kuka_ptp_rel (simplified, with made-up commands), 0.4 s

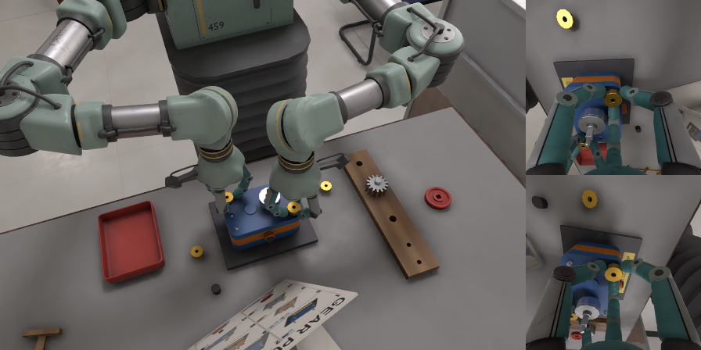R joints 93 34 -101 120 -122 97 78, 416 -125 94, 1 1 -100, -93 36 0, 25, tips 0 -21 146, 18 10 146, -17 10 146. L joints 85 12 -89 93 -131 110 73, 485 -5 94, 0 0 -100, 88 47 0, 25, tips 0 19 146, 19 -11 146, -18 -10 146. Torso joints 322. Base. Camera 864 -162 763, -57 15 -80, 31 95 -5

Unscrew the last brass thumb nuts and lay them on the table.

R: PTP_REL {A1 3.51, A2 -0.48, A3 -4.62, A4 0.22, A5 3.27, A6 -5.14, A7 -32.25}
R: GRIP(5.8)
R: SET_thumb({thumb_x 0.0, thumb_y 5.3, thumb_z -2.4})
R: SET_index({index_x -5.9, index_y -4.2, index_z -3.8})
R: SET_middle({middle_x 7.7, middle_y -4.8, middle_z -3.1})
L: PTP_REL {A1 -3.15, A2 -0.40, A3 4.50, A4 -0.26, A5 -5.99, A6 5.98, A7 30.87}
L: GRIP(6.3)
L: SET_thumb({thumb_x 0.0, thumb_y -7.2, thumb_z -3.0})
L: SET_index({index_x -9.1, index_y 4.7, index_z -4.3})
L: SET_middle({middle_x 9.0, middle_y 5.6, middle_z -3.9})
